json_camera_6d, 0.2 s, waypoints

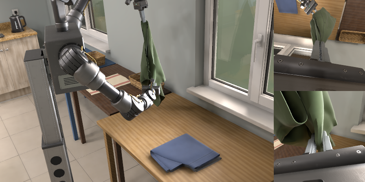R 110 -42 1982, 21 -40 89, 98 2 -21, 17. L 42 -442 1860, 23 91 35, -37 -25 89, 3. Base. Camera 1836, -8 -90 -43
{"right": {"position": [0.110, -0.042, 1.982], "rotation": [-0.064, -0.915, -0.398, 0.977, 0.025, -0.213], "gripper": 0.017}, "left": {"position": [0.042, -0.442, 1.860], "rotation": [-0.899, 0.339, -0.279, -0.371, -0.248, 0.895], "gripper": 0.003}, "base": [0.000, 0.000, 0.000]}

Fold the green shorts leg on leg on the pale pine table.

{"right": {"position": [0.109, -0.042, 1.982], "rotation": [-0.071, -0.914, -0.400, 0.976, 0.019, -0.216], "gripper": 0.011}, "left": {"position": [0.042, -0.443, 1.860], "rotation": [-0.898, 0.341, -0.279, -0.372, -0.247, 0.895], "gripper": 0.000}, "base": [0.000, 0.000, 0.000]}
